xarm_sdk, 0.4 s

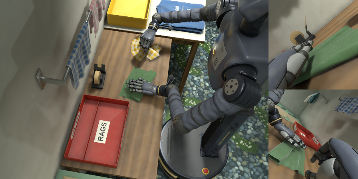R 427 -319 876, 19 53 -82, 28 77 57, 10, tips 15 29 124, 15 65 126, 7 43 75, -10 40 66, -21 39 60. L 430 -98 757, 45 -10 -89, -87 20 -46, 30, tips 55 -104 74, 27 -144 97, 4 -153 102, -17 -144 98, -40 -123 85. Base. Camera 427 765 2099, 3 -54 -84, -99 -10 3
right.set_servo_cartesian([427.0, -319.0, 876.0, 145.5, 0.0, 160.1])
right.set_gripper_position(93)
right.move_thumb(15.1, 28.6, 124.0)
right.move_index(15.1, 64.7, 125.7)
right.move_middle(6.6, 43.5, 74.6)
right.move_ring(-9.9, 40.0, 65.8)
right.move_little(-21.4, 39.3, 59.6)
left.set_servo_cartesian([430.2, -97.5, 756.5, -152.6, -0.1, -103.0])
left.set_gripper_position(263)
left.move_thumb(55.3, -103.8, 74.1)
left.move_index(27.1, -143.7, 97.0)
left.move_middle(4.3, -153.5, 101.8)
left.move_ring(-17.4, -144.3, 97.7)
left.move_little(-39.7, -122.8, 84.9)
base.move(0.0, 0.0, 0.0)

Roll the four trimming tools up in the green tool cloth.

right.set_servo_cartesian([427.3, -319.4, 875.7, 145.5, 0.0, 160.1])
right.set_gripper_position(90)
right.move_index(15.6, 65.1, 124.8)
right.move_middle(6.6, 43.5, 74.8)
right.move_ring(-10.5, 40.1, 65.7)
right.move_little(-21.1, 39.4, 59.5)
left.set_servo_cartesian([417.7, -93.1, 744.7, -152.7, -0.1, -103.0])
left.move_thumb(55.1, -103.9, 74.1)
left.move_index(27.2, -143.7, 96.9)
left.move_middle(4.3, -153.0, 102.0)
left.move_ring(-17.3, -144.2, 97.8)
left.move_little(-39.7, -122.9, 84.8)
